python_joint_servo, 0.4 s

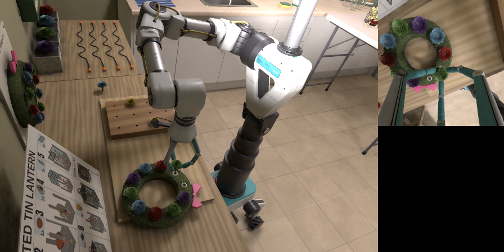R joints 107 12 -101 89 -77 83 51, 476 98 96, 0 0 -100, -92 -40 0, 34, tips 0 -22 198, 21 12 199, -20 13 199. Torso joints 315. Camera 790 522 772, -45 -57 -68, -85 50 14
arm.servo_j([1.873, 0.208, -1.762, 1.549, -1.336, 1.442, 0.895])
arm.gripper.move(0.034)
arm.move_thumb(0.000, -0.022, 0.198)
arm.move_index(0.021, 0.012, 0.199)
arm.move_middle(-0.020, 0.013, 0.199)
torso.move(0.315)

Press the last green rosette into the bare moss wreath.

arm.servo_j([1.864, 0.207, -1.768, 1.554, -1.346, 1.432, 0.900])
arm.gripper.move(0.021)
arm.move_thumb(0.000, -0.012, 0.196)
arm.move_index(0.003, 0.005, 0.194)
arm.move_middle(-0.004, 0.005, 0.193)
